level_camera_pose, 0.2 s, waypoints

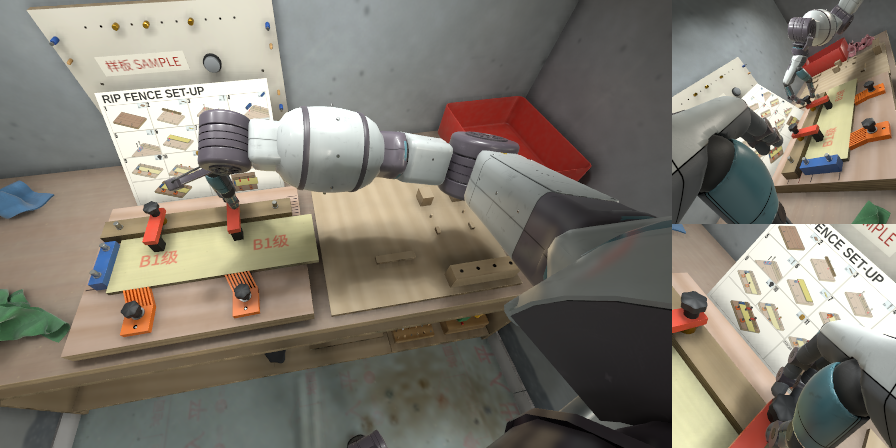R -255 522 467, 1 100 1, -54 0 84, 28, tips 22 34 153, 34 82 155, 9 82 155. L -711 412 187, 26 94 23, -71 35 -62, 119, tips 21 14 152, 30 -130 154, 6 -130 154. Base. Head -27 54. Camera 655, 0 81 59, 100 0 0
R436630367501600501446500584028t500500500i500500500m500500500 L322603297526594523429535438119t500500500i500500500m500500500 B500500500 E500500

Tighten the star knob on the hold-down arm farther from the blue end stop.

R437630367500600500416500554037t499495499i499505500m500505500
